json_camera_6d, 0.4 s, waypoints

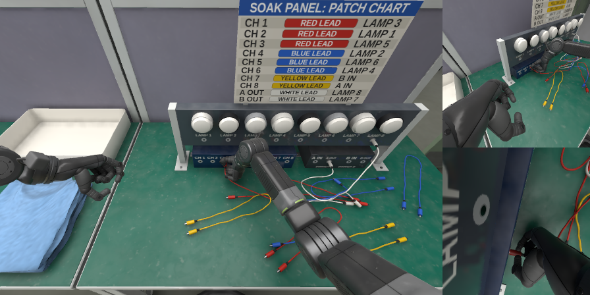R 4 70 817, -77 0 64, 46 69 55, 0, tips 14 39 104, 18 59 107, 6 46 63, -10 43 56, -22 42 51. L -273 105 526, 46 74 49, -32 65 -69, 13, tips 17 -27 106, 18 -66 108, 6 -43 75, -10 -40 66, -22 -39 60. Base. Head 0 47. Camera 1485, 0 -68 -73
{"right": {"position": [0.004, 0.070, 0.817], "rotation": [0.441, -0.720, 0.535, 0.463, 0.694, 0.552], "gripper": 0.000, "thumb": [0.014, 0.039, 0.104], "index": [0.018, 0.059, 0.107], "middle": [0.006, 0.046, 0.063], "ring": [-0.010, 0.043, 0.056], "little": [-0.022, 0.042, 0.051]}, "left": {"position": [-0.273, 0.105, 0.526], "rotation": [0.831, -0.161, -0.533, -0.317, 0.650, -0.691], "gripper": 0.013, "thumb": [0.017, -0.027, 0.106], "index": [0.018, -0.066, 0.108], "middle": [0.006, -0.043, 0.075], "ring": [-0.010, -0.040, 0.066], "little": [-0.022, -0.039, 0.060]}, "base": [0.000, 0.000, 0.000], "head": [0.001, 0.821]}

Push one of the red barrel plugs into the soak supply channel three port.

{"right": {"position": [0.004, 0.068, 0.818], "rotation": [0.439, -0.725, 0.531, 0.462, 0.689, 0.559], "gripper": 0.000, "thumb": [0.019, 0.049, 0.099], "index": [0.021, 0.047, 0.100], "middle": [0.006, 0.045, 0.066], "ring": [-0.010, 0.043, 0.057], "little": [-0.022, 0.041, 0.053]}, "left": {"position": [-0.274, 0.105, 0.527], "rotation": [0.831, -0.162, -0.533, -0.317, 0.649, -0.691], "gripper": 0.013, "thumb": [0.017, -0.027, 0.106], "index": [0.018, -0.066, 0.108], "middle": [0.006, -0.043, 0.075], "ring": [-0.010, -0.040, 0.067], "little": [-0.020, -0.039, 0.059]}, "base": [0.000, 0.000, 0.000], "head": [0.000, 0.820]}
